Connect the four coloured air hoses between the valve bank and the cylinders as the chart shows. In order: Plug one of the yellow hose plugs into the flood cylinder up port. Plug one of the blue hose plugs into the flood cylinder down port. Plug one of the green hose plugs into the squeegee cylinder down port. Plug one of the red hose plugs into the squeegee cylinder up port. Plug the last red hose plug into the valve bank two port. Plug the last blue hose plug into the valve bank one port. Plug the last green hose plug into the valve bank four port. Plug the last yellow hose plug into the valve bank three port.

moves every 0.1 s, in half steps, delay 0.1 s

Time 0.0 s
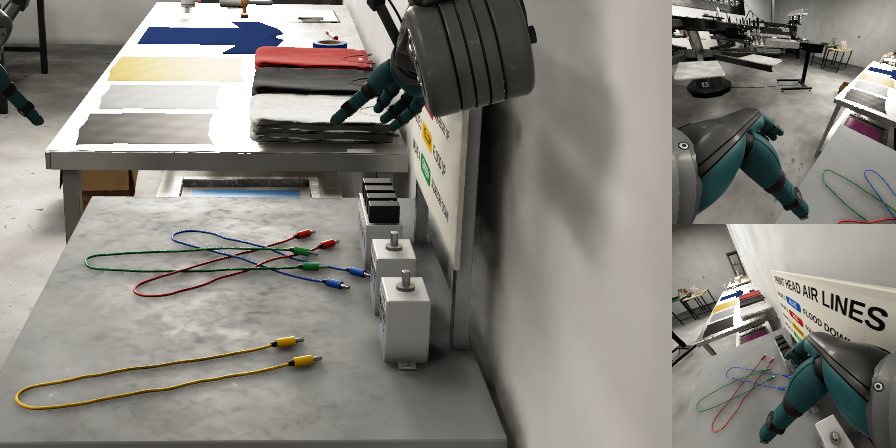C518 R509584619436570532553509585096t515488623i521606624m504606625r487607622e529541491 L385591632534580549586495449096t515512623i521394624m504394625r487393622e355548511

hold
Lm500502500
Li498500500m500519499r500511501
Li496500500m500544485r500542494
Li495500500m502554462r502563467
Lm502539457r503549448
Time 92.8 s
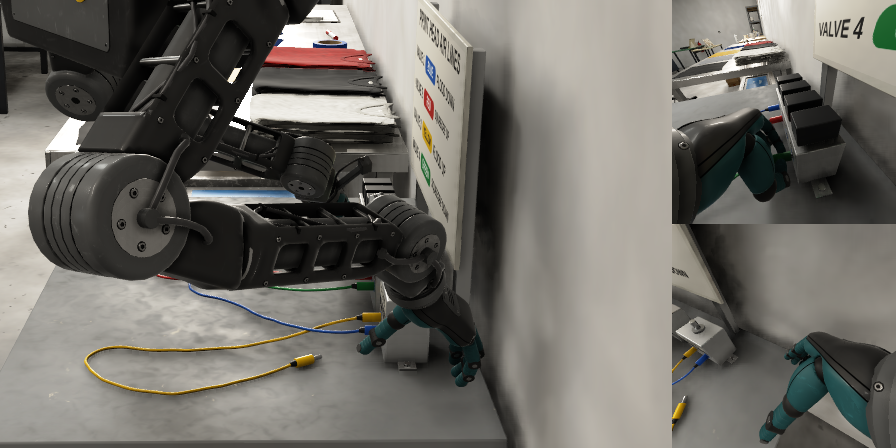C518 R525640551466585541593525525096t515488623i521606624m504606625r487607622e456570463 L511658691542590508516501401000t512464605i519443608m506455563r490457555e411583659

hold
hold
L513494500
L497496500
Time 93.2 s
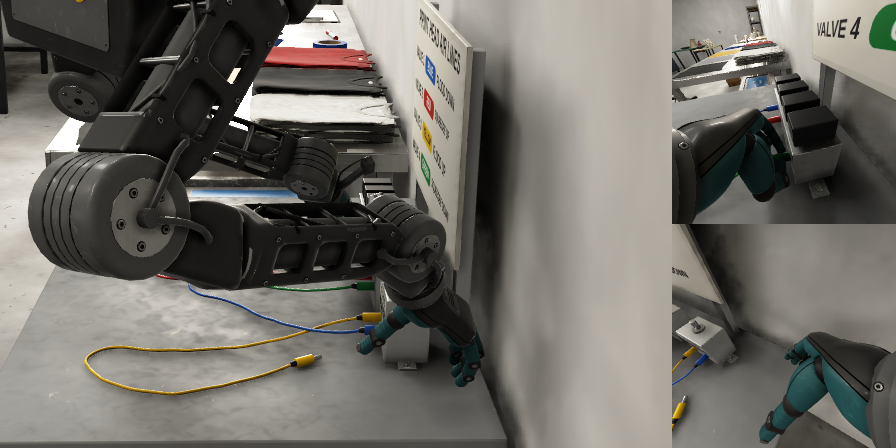C518 R525640551466584541593525525096t515488623i521606624m504606625r487607622e456570463 L511658691543590508516501401000t513464605i519443608m506455563r490457555e410583659

L490500500
L487500500
hold
hold
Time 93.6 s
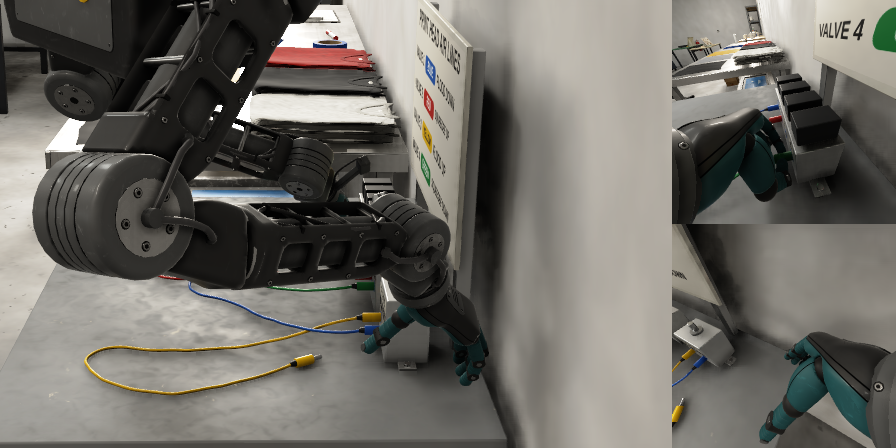C518 R526639551466585541594525525096t515488623i521606624m504606625r487607622e456570463 L510658691544590507515501401000t515464606i519443608m506455563r490457555e408583659

hold
L497500500t502490495i501511494
L502498501t499500500i500501500
Lt500502500i500498500
L498494499t500504500i500496500
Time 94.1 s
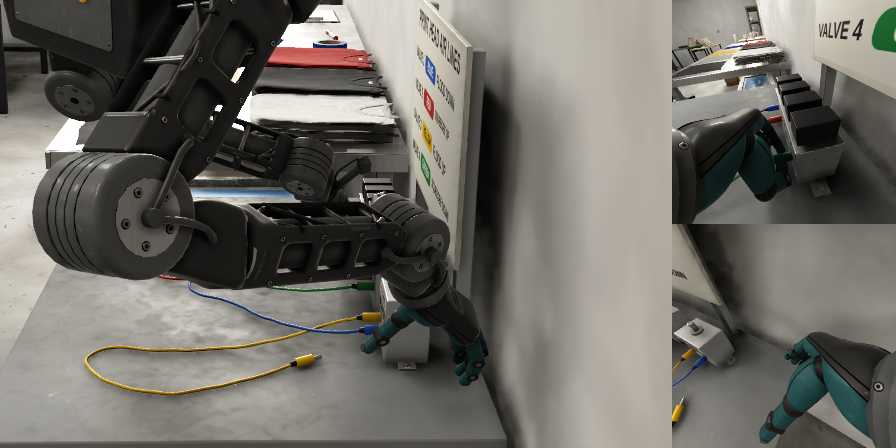C518 R526639551466585541594525525096t515488623i521606624m504606625r487607622e456570463 L511658691543590507515501401001t514465606i518443609m506455563r490457555e409583659

L491474495501498498500t502507500i500492499m500501503r500501503
L484456484501496498500t502505500m500500506r500502506
L477460452500492497500t502502500i499497499m500501507r500503506e471496497
L474476419500488497500m500500506r500501506e477508481
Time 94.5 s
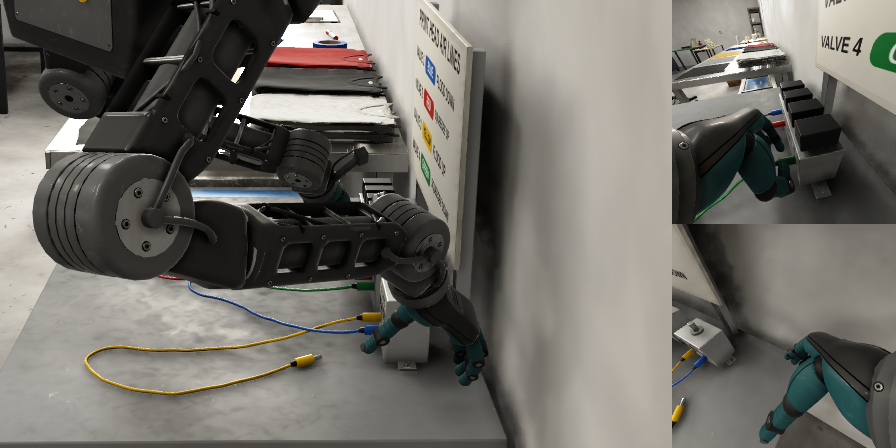C518 R526639551466585541593525525096t515488623i521606624m504606625r487607622e456570463 L508652689544589509517501402011t516472606i518435608m506456568r490459560e404582659

L473492397501488496500t501499500m500500505r500500504e482520465
L475500392501488496500r500500503e486526454
L474502393501488496500e491526451
L474502393500488497500r500500501e494526448
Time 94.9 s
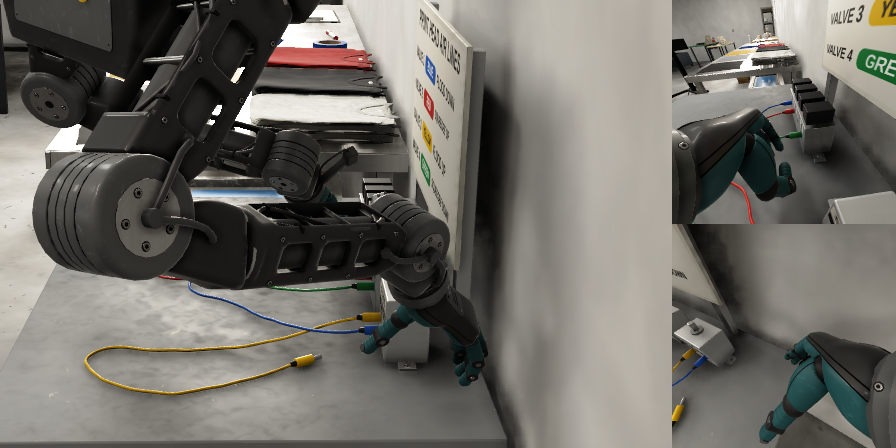C518 R526639551466585541594525525096t515488623i521606624m504606625r487607622e456570463 L503650668546588513526501403010t517471606i517435608m506456573r490460565e401586651

L474504393501488498500e497526443
L477504393503488497500e500524440
L477502393501488496500e501522439
L474502393500488497500e502520437
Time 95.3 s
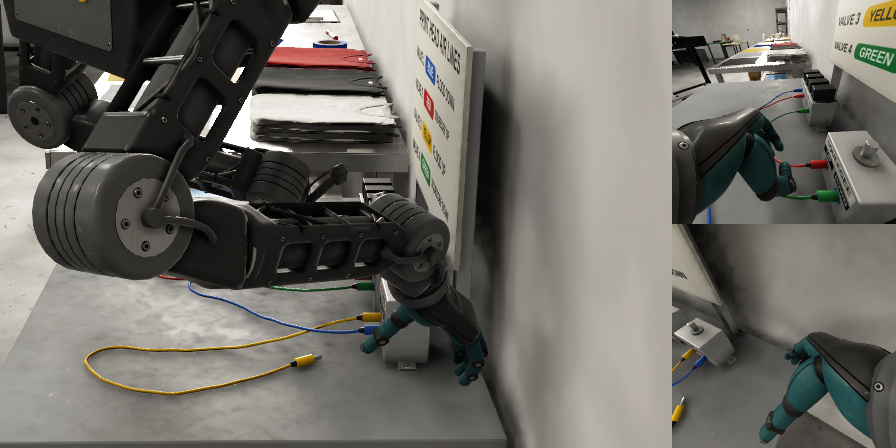C518 R526639551466585541594525525096t515488623i521606624m504606625r487607622e456570463 L498650645546587518534501406010t517471606i517435608m506456574r490460566e400591639

L474502393500488497500e502520432
L476502394501488496500e492518406
L476504394501488496500e483514382
L474504393503486497500e491506391
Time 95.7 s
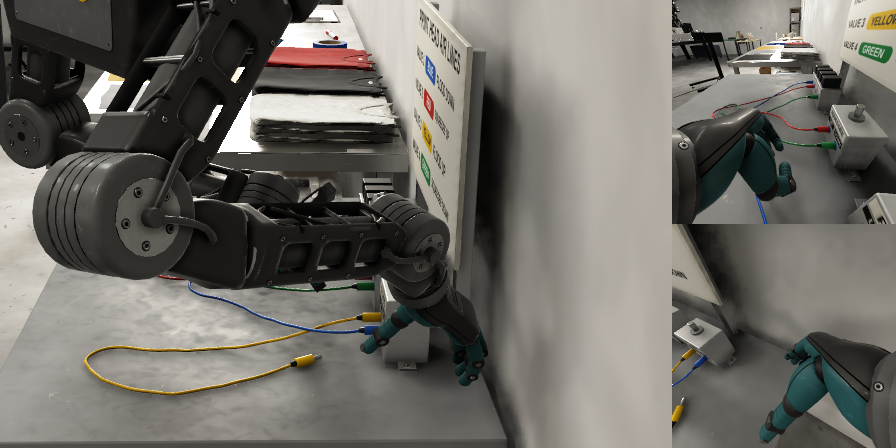C518 R526639551466585541594525525096t515488623i521606624m504606625r487607622e456570463 L492651623547585523542501409010t517471606i517435608m506456574r490460566e398595619

L476510394503486497500
L479516397501486496500
L478530401500486497500
L479536413500488497500
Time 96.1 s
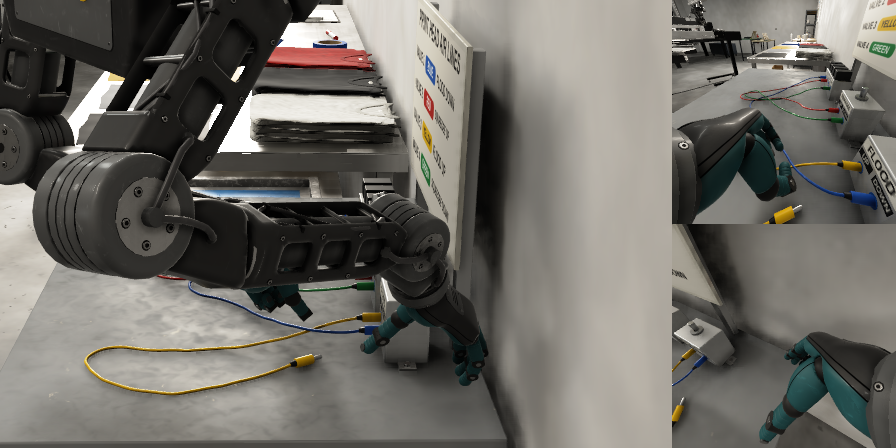C518 R526639551466585541594525525096t515488623i521606624m504606625r487607622e456570463 L487653601547584528551500414010t517471606i517435608m506456574r490460566e400595602

L485534436500492497500
L491524461m500500501
L495514481500498500500
hold
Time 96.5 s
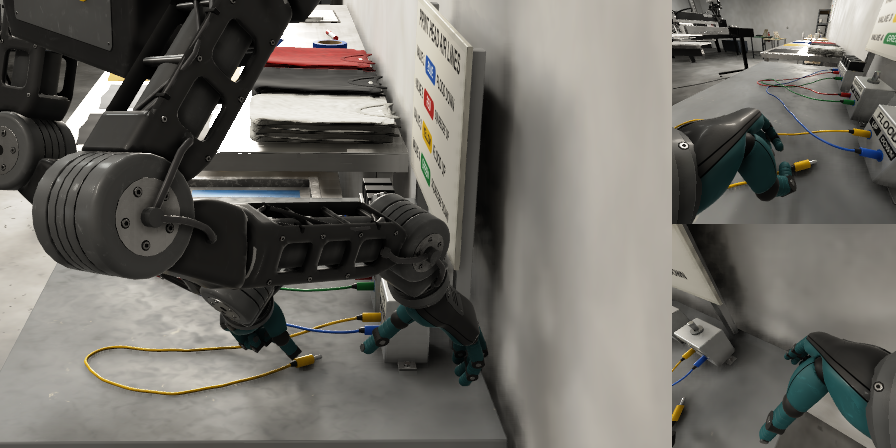C518 R526639551466585541594525525096t515488623i521606624m504606625r487607622e456570463 L484659589547583531555500417010t517471606i517435608m506456574r490460566e403594595

L500502497
L500500500
hold
hold
L514508511
